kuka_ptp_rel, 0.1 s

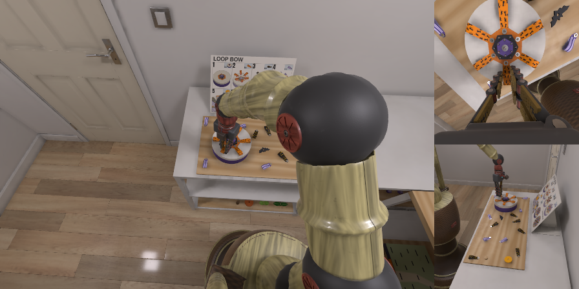R joints -38 13 26 100 0 40 -128, 450 327 104, 1 0 -100, -23 -97 0, 17. Torso joints 174. Base. Camera 39 218 849, 48 17 -86, 34 -94 0

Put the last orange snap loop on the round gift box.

PTP_REL {A1 0.04, A2 0.26, A3 0.20, A4 -0.04, A5 0.00, A6 -0.41, A7 -0.04}
GRIP(11.4)
